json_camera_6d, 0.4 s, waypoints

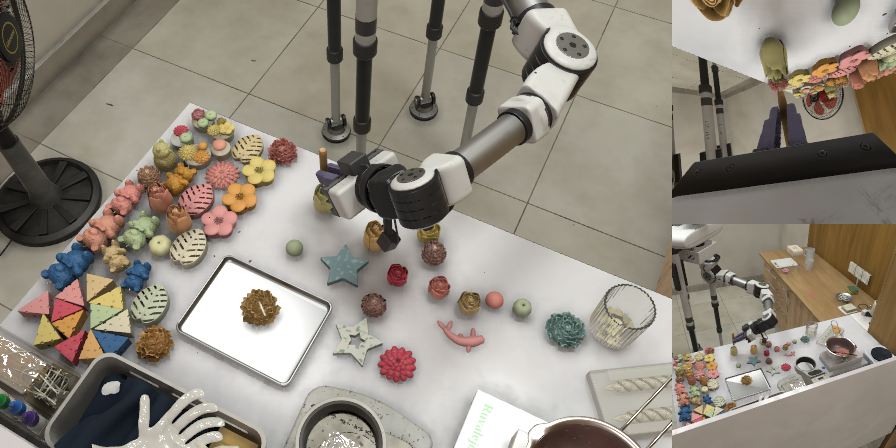R -11 -78 1018, -53 -20 83, -75 56 -34, 10. Camera 1681, -2 -53 -85
{"arm": {"position": [-0.011, -0.078, 1.018], "rotation": [0.397, 0.800, 0.449, -0.752, 0.565, -0.339], "gripper": 0.010}}

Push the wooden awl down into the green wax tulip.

{"arm": {"position": [-0.012, -0.071, 1.029], "rotation": [0.410, 0.801, 0.437, -0.752, 0.568, -0.335], "gripper": 0.000}}
